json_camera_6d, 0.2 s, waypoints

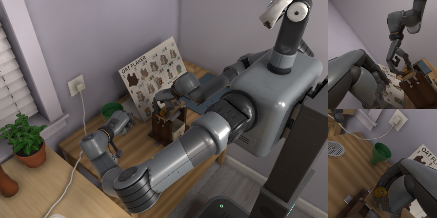R -5 12 1282, 0 72 69, -89 -32 33, 23, tips 15 26 123, 25 66 124, 6 67 124, -14 43 57. L -128 58 1156, 33 13 93, -36 93 0, 0, tips 23 -44 80, 24 -48 124, 6 -44 75, -13 -40 67. Base. Camera 1090, 0 -72 -69
{"right": {"position": [-0.005, 0.012, 1.282], "rotation": [-0.464, 0.610, -0.643, -0.886, -0.323, 0.333], "gripper": 0.023, "thumb": [0.015, 0.026, 0.123], "index": [0.025, 0.066, 0.124], "middle": [0.006, 0.067, 0.124], "ring": [-0.014, 0.043, 0.057]}, "left": {"position": [-0.128, 0.058, 1.156], "rotation": [0.869, 0.340, -0.358, -0.364, 0.931, 0.000], "gripper": 0.000, "thumb": [0.023, -0.044, 0.080], "index": [0.024, -0.048, 0.124], "middle": [0.006, -0.044, 0.075], "ring": [-0.013, -0.040, 0.067]}, "base": [0.000, 0.000, 0.000]}

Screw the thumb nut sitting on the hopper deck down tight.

{"right": {"position": [-0.006, 0.012, 1.282], "rotation": [-0.463, 0.609, -0.643, -0.886, -0.322, 0.334], "gripper": 0.036, "thumb": [0.017, 0.019, 0.123], "index": [0.026, 0.072, 0.124], "middle": [0.006, 0.073, 0.124], "ring": [-0.014, 0.042, 0.062]}, "left": {"position": [-0.128, 0.058, 1.156], "rotation": [0.869, 0.340, -0.358, -0.364, 0.931, 0.001], "gripper": 0.000, "thumb": [0.023, -0.045, 0.080], "index": [0.024, -0.047, 0.124], "middle": [0.006, -0.043, 0.075], "ring": [-0.013, -0.040, 0.066]}, "base": [0.000, 0.000, 0.000]}
